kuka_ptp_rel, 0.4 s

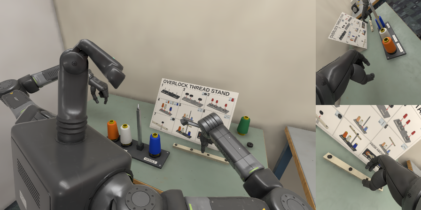R joints 91 46 -72 110 57 -75 47, 572 -150 793, 0 0 -100, 96 27 0, 36, tips 15 21 124, 24 72 126, 6 72 125, -10 40 66, -21 39 60. L joints 55 97 -23 106 127 -78 -46, 405 402 908, 0 0 -100, -50 87 0, 17, tips 15 -25 124, 15 -70 126, 6 -43 74, -9 -40 66, -21 -39 59. Torso joints 126. Base. Camera -30 -364 1333, 68 56 -47, 64 -77 1

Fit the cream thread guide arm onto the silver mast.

R: PTP_REL {A1 -0.34, A2 0.14, A3 -0.10, A4 0.12, A5 -0.33, A6 0.28, A7 0.08}
R: GRIP(36.0)
L: PTP_REL {A1 0.12, A2 0.18, A3 -0.12, A4 0.14, A5 0.09, A6 0.08, A7 -0.17}
L: GRIP(16.5)
